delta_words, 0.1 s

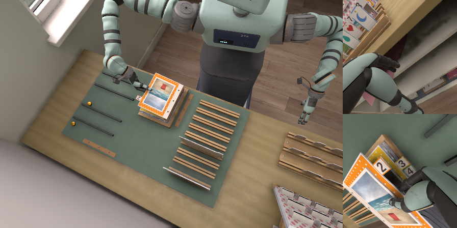R -200 961 515, 90 14 -41, -14 99 5, 0, tips 13 32 104, 18 44 106, 3 45 105. L 520 1111 430, 0 100 1, 26 -1 96, 81, tips 13 10 103, 18 -89 104, 3 -90 105. Base. Camera 1832, -10 92 37, 99 10 0

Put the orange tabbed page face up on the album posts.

R down 6 tipaway 0 open 1t501512496i500492497m500496498 L right 0
